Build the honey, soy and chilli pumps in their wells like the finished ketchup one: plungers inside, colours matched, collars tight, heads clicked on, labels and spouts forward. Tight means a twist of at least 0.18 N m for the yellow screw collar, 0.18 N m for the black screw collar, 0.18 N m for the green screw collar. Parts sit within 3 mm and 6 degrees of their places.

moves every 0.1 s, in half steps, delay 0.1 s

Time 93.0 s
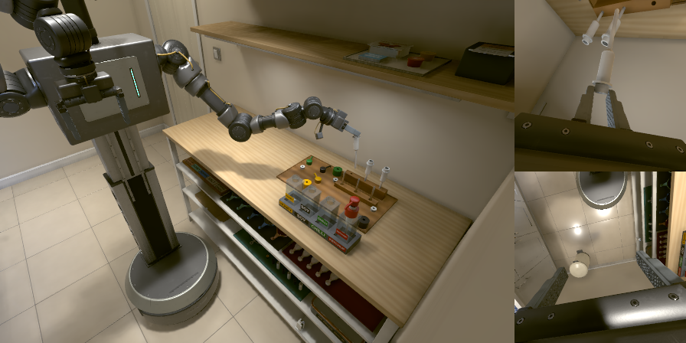C538 R398579400500600500575500566110e338483386 L597633485587548488497529596021e478636504

L406436455490514495500
L400450453498514498500
L396462451506516501500
L394470448514516503500
L392478446520516504500
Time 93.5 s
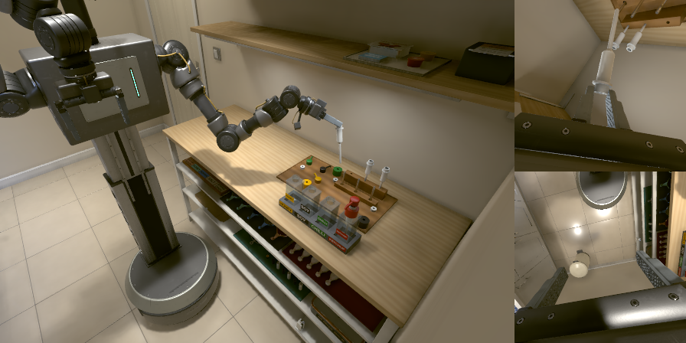C538 R398579400500600500575500566110e338483386 L573619475586543474510535593021e465643496

L393488442524514506500
L393498440528514506500
L395510438531514509500
L399518439531512509500e557458561
L417530444528506506500e547460532
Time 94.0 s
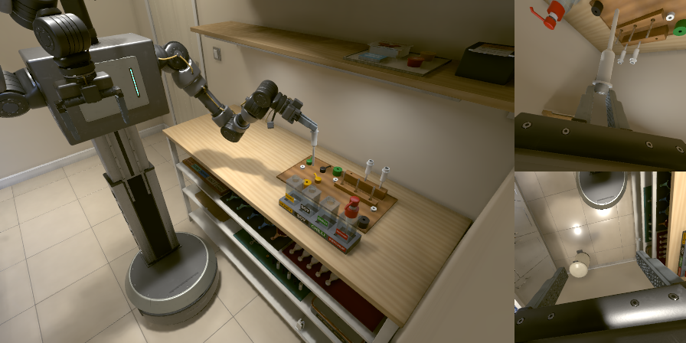C538 R398579400500600500575500566110e338483386 L547615462582552475520516597021e471642521

L443546459524502502500e540464526
L470556475516500501500e526474528
L489562491e511484533
L498562500502500502500e505486537
L500562502e509484537
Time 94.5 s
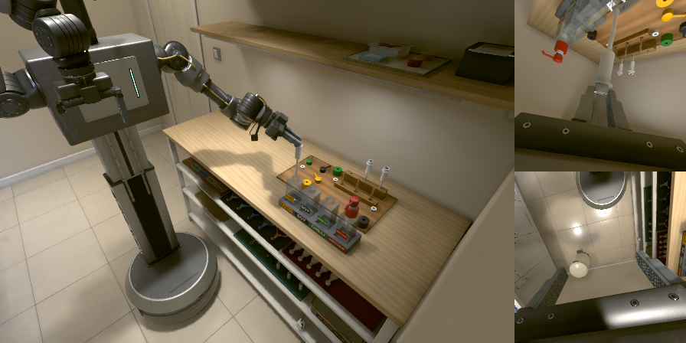C538 R398579400500600500575500566110e338483386 L534626453580557482521501598021e480634530

L500554500e513480533
L498552498e515478529
L498546498e516476524
L498542500e516476520
L500530502
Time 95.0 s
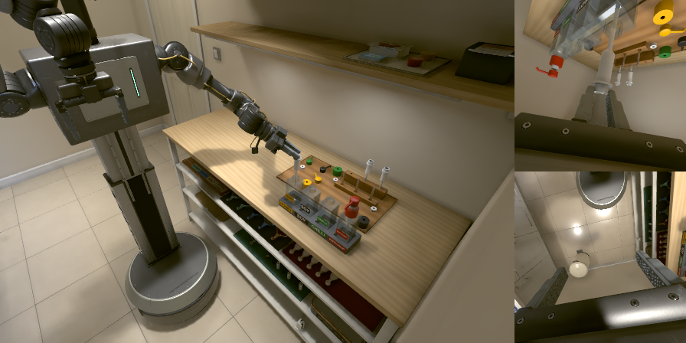C538 R398579400500600500575500566110e338483386 L534639454580557482521500598021e484628538

hold
hold
hold
hold
hold
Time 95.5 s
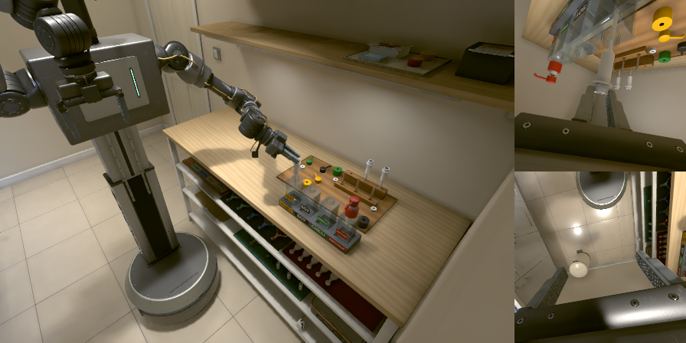C538 R398579400500600500575500566110e338483386 L535643454580558482522501598021e485626540

hold
L500498500
L498498498
L498498498
hold
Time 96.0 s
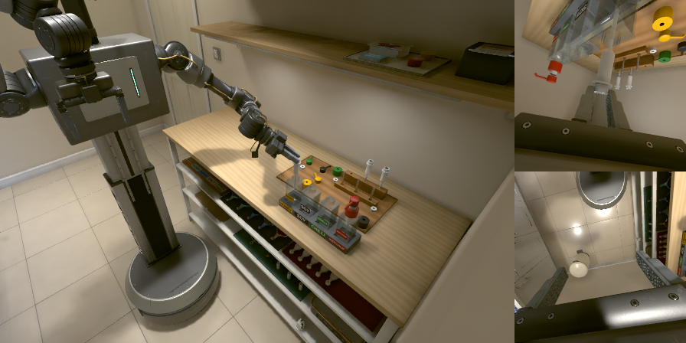C538 R398579400500600500575500566110e338483386 L534643454580558482522501598021e485626539

hold
hold
L500508502
L502516502
L502522500
L500526500
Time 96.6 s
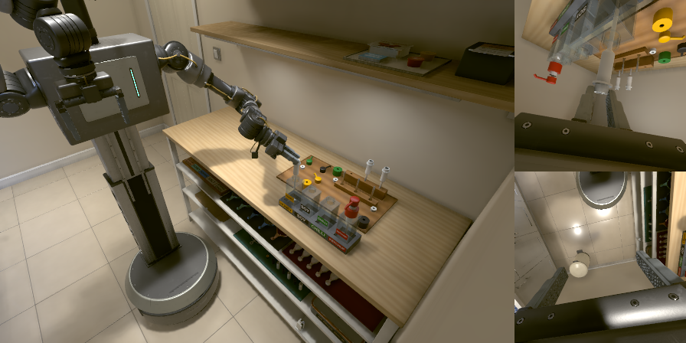C538 R398579400500600500575500566110e338483386 L534644454580558482521500598021e486625540

L498538500
L500548500
L500556500
L500554500
L498544500
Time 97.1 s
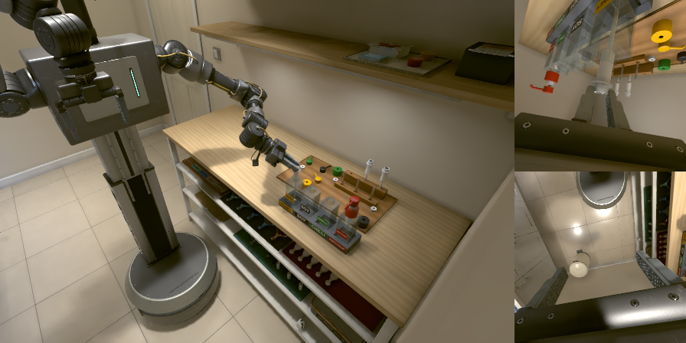C538 R398579400500600500575500566110e338483386 L535655454580557482521500598021e495613540

L498530500
L498516502
hold
hold
hold
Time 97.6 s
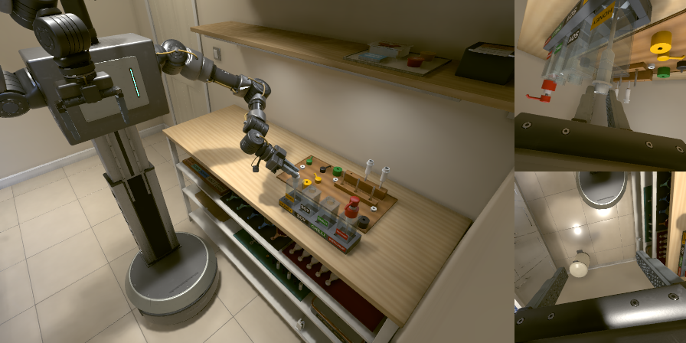C538 R398579400500600500575500566110e338483386 L535660454580557482521501598021e497610539

hold
L500502498502500500513
hold
hold
hold
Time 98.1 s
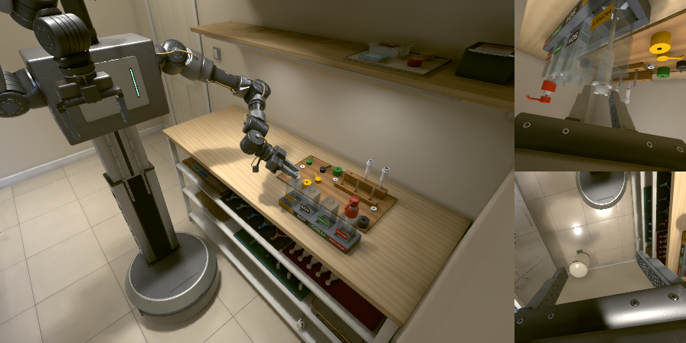C538 R398579400500600500575500566110e338483386 L535661454580558483521500598034e496611539

L498484500498498500500
L500458500496496500500
L513444515494492501500
L537448535492486501503
L561464558492484501500
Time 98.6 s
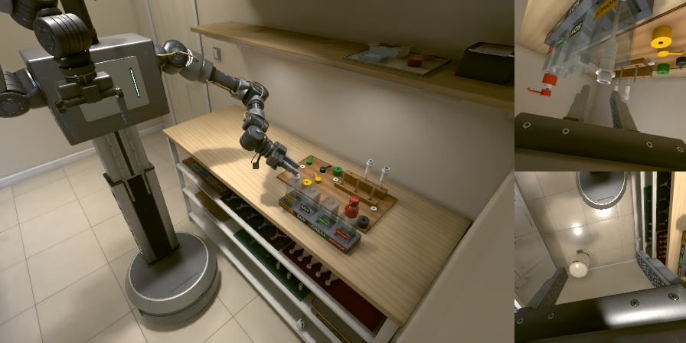C538 R398579400500600500575500566110e338483386 L535654454580558483519502598034e493616541

L580480571494486499500e467524537
L589492580496488502500e467522535
L595496583500492502500e469520527
L593500583502494504500e476516518
L593502583504496504500e491502515
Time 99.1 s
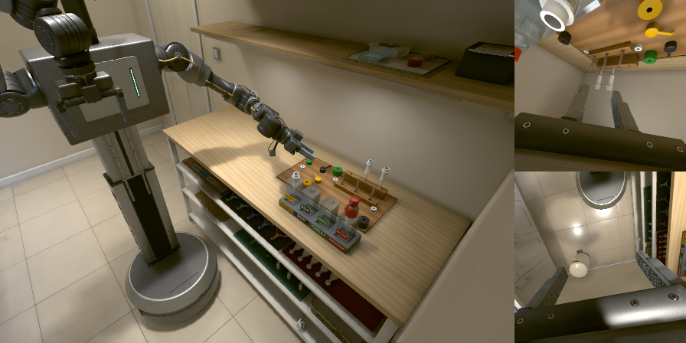C538 R398579400500600500575500566110e338483386 L556650473580559490508506599037e482625549

L593500581504498502500
L591504578504500502500
L593506579506500501500
L594508577506500501500
L592510572506500497500
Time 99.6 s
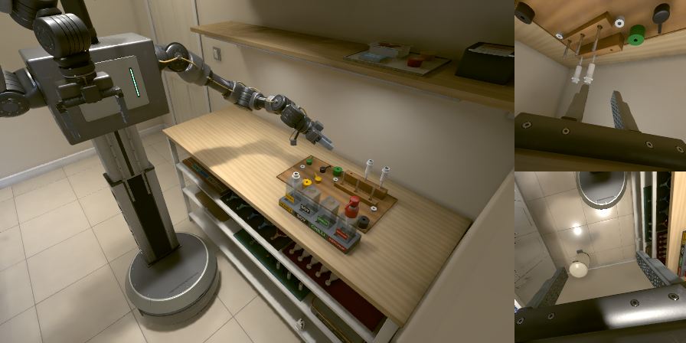C538 R398579400500600500575500566110e338483386 L577651491579561492507504600037e483622552

L584512566505500492500e524466506
L562510548503500490500
L534504525
hold
hold
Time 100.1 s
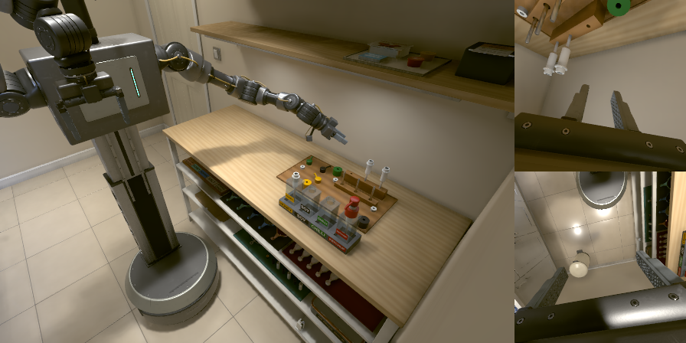C538 R398579400500600500575500566110e338483386 L595654504581558494507500600037e488615553

hold
hold
hold
hold
hold
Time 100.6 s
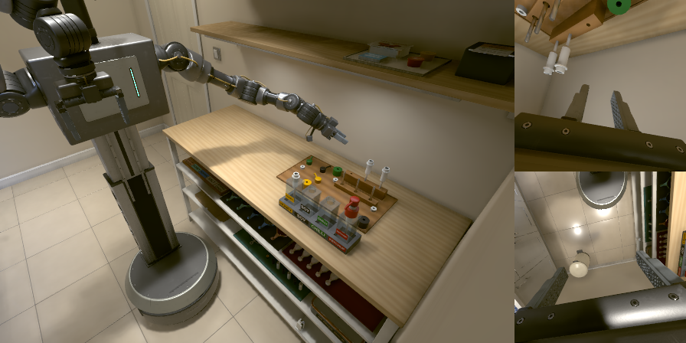C538 R398579400500600500575500566110e338483386 L594653504581558494507500600037e488615553

hold
B501500500
B509500500
B523500499
B538500498
B550500497
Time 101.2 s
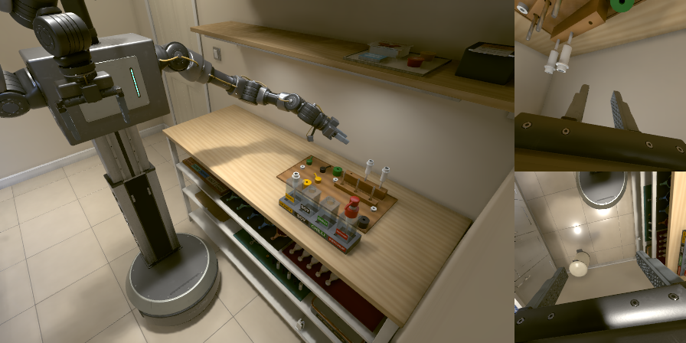C538 R399578399500600500575500566110e341483383 L596652502582557494507501600037e491615550

L509510487 B554500497
B553500497
B545500497
B533500498
B516500499
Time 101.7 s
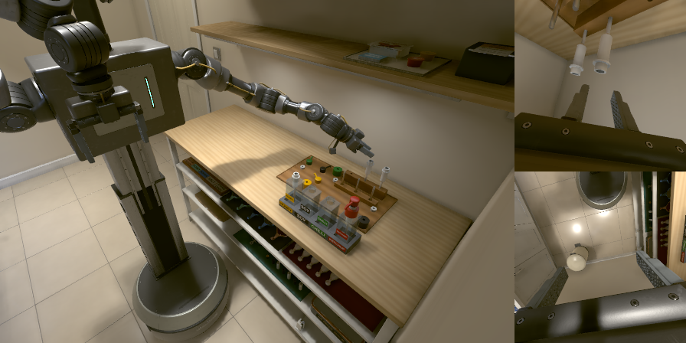C538 R420579374499600501575500566110e359483361 L617655476581558494508500600037e511615526

hold
hold
L496496506500500500500
hold
hold
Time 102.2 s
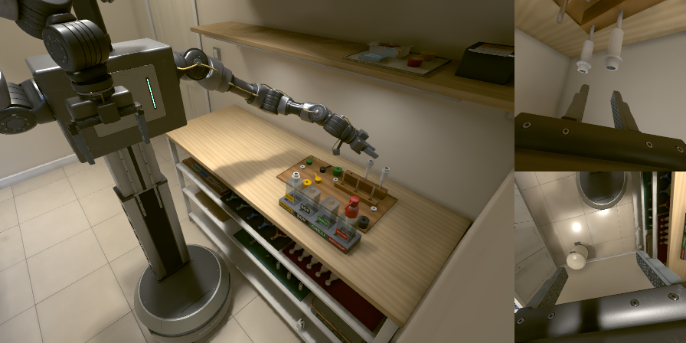C538 R419578374500600500576500566110e360483360 L617653476581558493508500600037e512615525

hold
hold
hold
hold
hold
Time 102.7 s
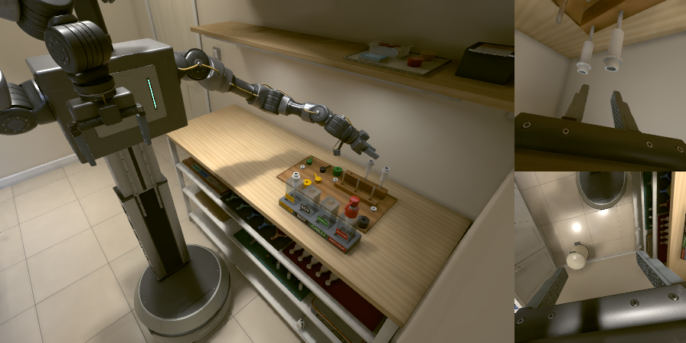C538 R420579374500600500575500566110e360483360 L618654475581558494508500600037e512615525

L502518504
L503534510500498500500
L501546512
L499542508
L498534504
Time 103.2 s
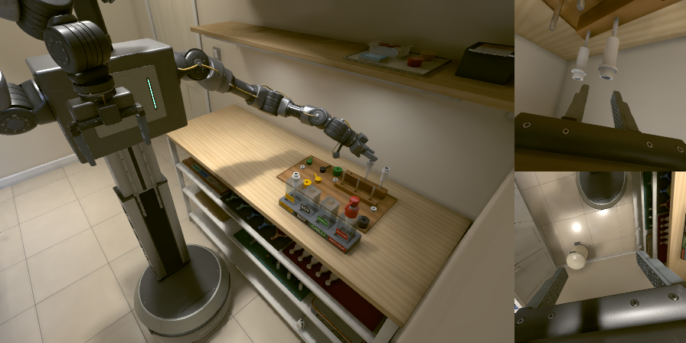C538 R420579373500600500575500566110e360483360 L618659477581558494507500600037e511617525

L498524500
L500512500
hold
L500500500
hold
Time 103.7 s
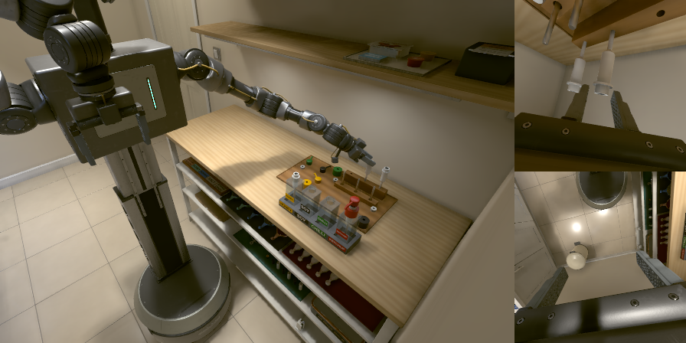C538 R420579373500600500575500566110e360483360 L618664477581558494507500600037e510619524

hold
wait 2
L500498500
L500498502
hold
hold
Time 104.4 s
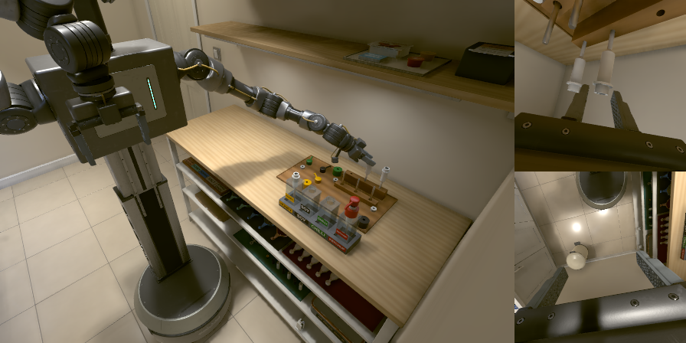C538 R420579374500600500575500566110e360483360 L618664478581558494507500600037e510619524

hold
L500500500500500500477
hold
hold
hold
hold
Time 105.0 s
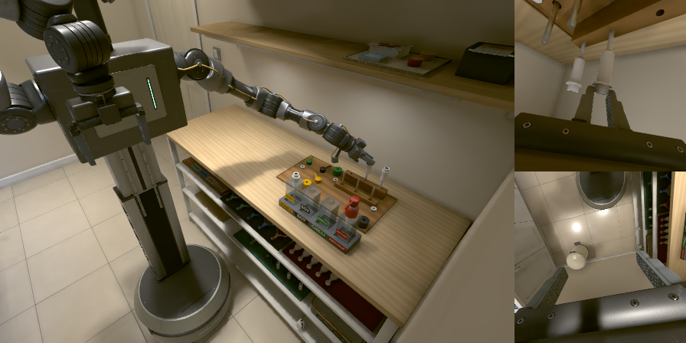C538 R420579374500600500575500566110e360483360 L618664478581558494507500600020e510619524

hold
L500496500
L500480500
L500460500
L498448500
L498444500500500498500
L498444500502500494500
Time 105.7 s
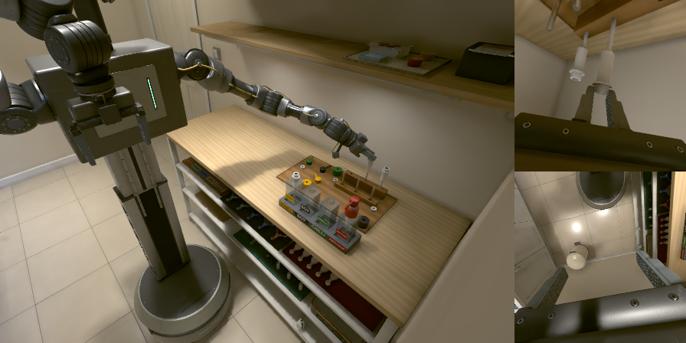C538 R420579374500600500575500566110e360483360 L618655478582558494507500600020e511616526

L498444498505502490500
L491438493512506481500e501472532
L479430486518510471500e501462544
L456422474519510467500
L439418463514508469500
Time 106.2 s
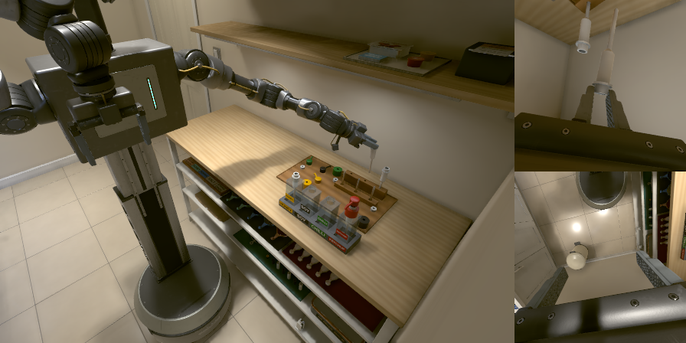C538 R420579374500600500575500566110e360483360 L615642476589546495511489599020e511611532

L423418454508506477500
L420426448503504484500
L416434441494504494500
L417444439490502501500e502500494
L413452435483502511500e492540477
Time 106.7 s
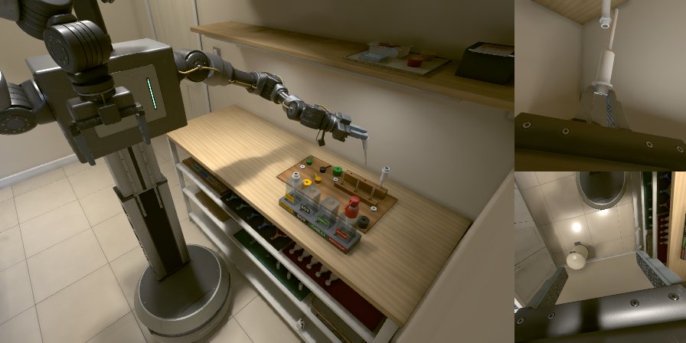C538 R420579374500600500575500566110e360483360 L596623464594533492513485598020e511604538

L407458433481500517500e472598448
L403466434478500520500e447650406
L401476436478498522500e440652375
L397490438480498525500e453606380
L396496442488498523500
